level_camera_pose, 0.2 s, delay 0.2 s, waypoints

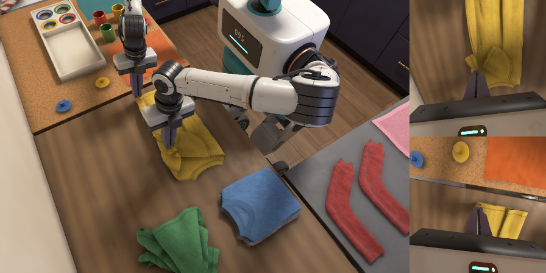R -249 756 638, -17 98 -11, 83 20 52, 4. L -113 707 405, -12 99 -7, 84 14 52, 4. Base. Camera 808, -1 86 52, 100 1 0
R438689409483598489583520552004 L472677351488599493584514552004 B500500500

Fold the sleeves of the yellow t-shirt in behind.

R438689409483598489583520552002 L472677352488599493584514552001
